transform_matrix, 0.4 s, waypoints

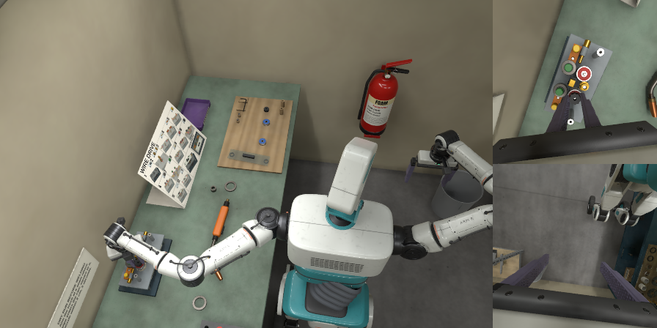R 382 -336 219, 0 0 -100, 0 100 0, 128. L -90 749 122, 0 0 -100, 51 -86 0, 27. Base. Camera -570 110 1600, 55 16 -82, 18 -98 -7
right matrix: -1.000 0.000 0.000 0.382 0.000 1.000 0.000 -0.336 0.000 0.000 -1.000 0.219; gripper: 0.128
left matrix: 0.861 0.509 0.002 -0.090 0.509 -0.861 0.000 0.749 0.002 0.001 -1.000 0.122; gripper: 0.027
base: 0.000 0.000 0.000

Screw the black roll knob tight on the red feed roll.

right matrix: -1.000 0.000 0.000 0.381 0.000 1.000 0.000 -0.337 0.000 0.000 -1.000 0.219
left matrix: 0.939 -0.343 0.002 -0.089 -0.343 -0.939 -0.002 0.749 0.002 0.001 -1.000 0.121; gripper: 0.000
